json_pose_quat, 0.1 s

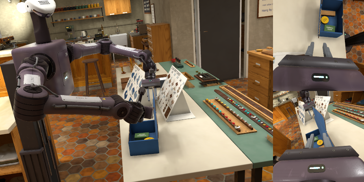R 505 -153 256, 22 92 -33, 94 -28 -17, 30. L 548 212 175, -1 -59 -81, -100 -1 2, 30. Base. Camera 525 -1221 687, -4 95 -30, 99 1 -11
{"right": {"position": [0.505, -0.153, 0.256], "rotation": [0.397, -0.683, -0.448, -0.419], "gripper": 0.030}, "left": {"position": [0.548, 0.212, 0.175], "rotation": [0.226, 0.677, -0.667, 0.212], "gripper": 0.030}, "base": [0.000, 0.000, 0.000]}

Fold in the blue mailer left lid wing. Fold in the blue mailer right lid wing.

{"right": {"position": [0.538, -0.144, 0.259], "rotation": [0.454, -0.582, -0.504, -0.448]}, "left": {"position": [0.549, 0.213, 0.174], "rotation": [0.226, 0.677, -0.667, 0.213]}}
